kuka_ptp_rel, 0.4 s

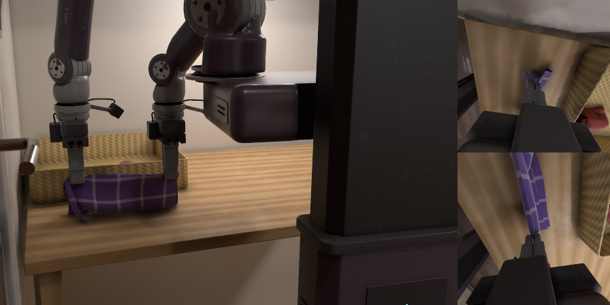R joints -60 61 20 58 -1 42 -34, 314 251 86, 0 -1 -100, 100 8 0, 6. L joints 48 35 35 98 3 12 45, 297 446 93, 1 0 -100, 100 9 1, 2. Torso joints 777. Base. Camera -738 386 379, 94 -24 -23, -24 -97 1

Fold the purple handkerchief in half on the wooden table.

R: PTP_REL {A1 -4.30, A2 1.27, A3 4.06, A4 2.32, A5 0.18, A6 -8.01, A7 4.20}
R: GRIP(20.9)
L: PTP_REL {A1 5.66, A2 2.70, A3 7.37, A4 -1.60, A5 6.16, A6 -8.54, A7 -11.90}
L: GRIP(9.2)
